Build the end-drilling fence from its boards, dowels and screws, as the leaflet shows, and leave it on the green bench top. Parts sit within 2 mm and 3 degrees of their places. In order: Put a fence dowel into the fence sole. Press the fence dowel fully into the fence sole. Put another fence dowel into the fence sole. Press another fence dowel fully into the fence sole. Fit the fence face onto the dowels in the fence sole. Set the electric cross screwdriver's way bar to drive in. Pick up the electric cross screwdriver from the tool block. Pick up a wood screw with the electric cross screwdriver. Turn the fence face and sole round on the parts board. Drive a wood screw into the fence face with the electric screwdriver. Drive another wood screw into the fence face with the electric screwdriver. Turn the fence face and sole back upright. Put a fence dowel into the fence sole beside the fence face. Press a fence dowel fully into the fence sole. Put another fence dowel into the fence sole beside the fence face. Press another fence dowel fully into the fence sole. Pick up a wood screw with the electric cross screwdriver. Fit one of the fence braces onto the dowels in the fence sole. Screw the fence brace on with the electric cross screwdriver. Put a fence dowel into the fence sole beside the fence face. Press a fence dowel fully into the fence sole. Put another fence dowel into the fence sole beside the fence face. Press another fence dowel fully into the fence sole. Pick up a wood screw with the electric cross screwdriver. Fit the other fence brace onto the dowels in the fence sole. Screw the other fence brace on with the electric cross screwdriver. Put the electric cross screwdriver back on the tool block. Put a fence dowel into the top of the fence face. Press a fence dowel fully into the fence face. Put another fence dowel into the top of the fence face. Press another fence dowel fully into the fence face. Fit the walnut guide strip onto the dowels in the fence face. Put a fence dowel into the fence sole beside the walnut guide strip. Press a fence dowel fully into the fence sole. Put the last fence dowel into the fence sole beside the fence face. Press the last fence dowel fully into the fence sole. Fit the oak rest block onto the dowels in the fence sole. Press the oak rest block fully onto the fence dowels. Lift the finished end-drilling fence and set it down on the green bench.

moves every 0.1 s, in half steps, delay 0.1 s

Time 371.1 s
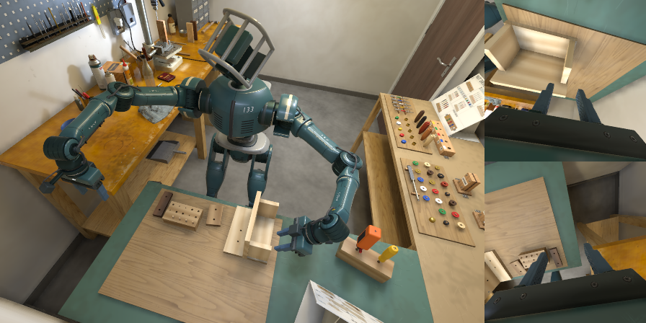C547 R388668362500600500404500527070e397623436 L539694336440579516475500403044e605659395

hold
hold
hold
hold
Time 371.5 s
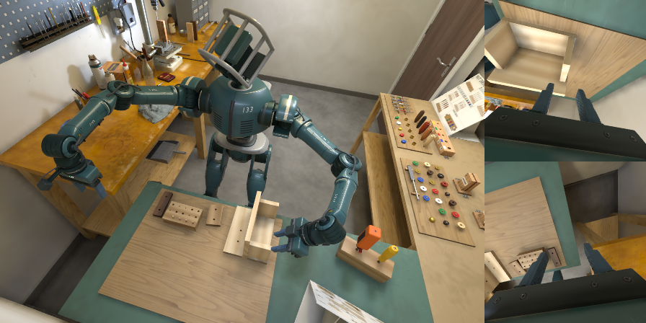C547 R387668363500600500404500528070e397623437 L538695336440579516474500403044e604659394

L497496507496508499500
L492490516491520495500
L486486525486534491500
L483488534481544488500
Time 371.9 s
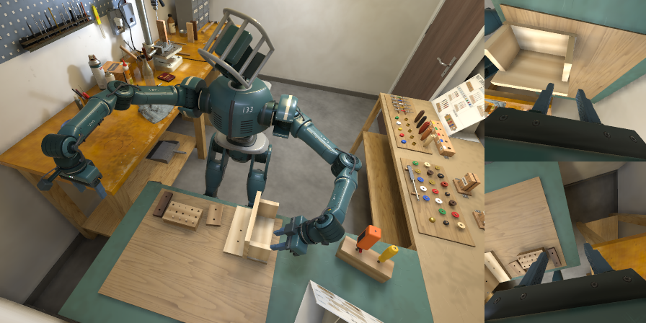C547 R387668363500600500404500528070e397623437 L537694337443580518467498405044e604659393

L481492538479550488500
L481496538479550488500
L481498538480550486500
L481498538478552485500
